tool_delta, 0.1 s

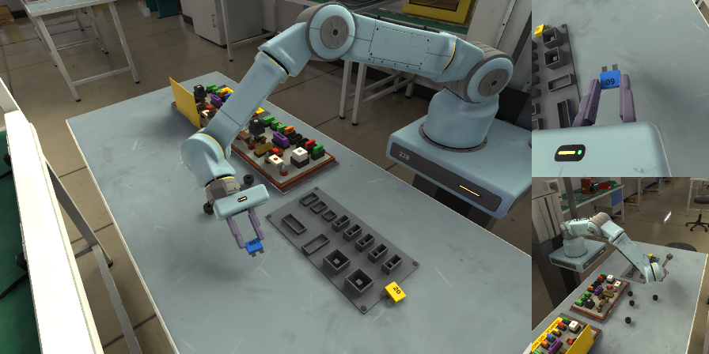R -71 472 372, 38 53 -76, -90 0 -44, 28. Base. Camera 533, -4 65 76, 100 6 0

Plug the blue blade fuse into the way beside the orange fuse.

R510480472501486499472 B500500500
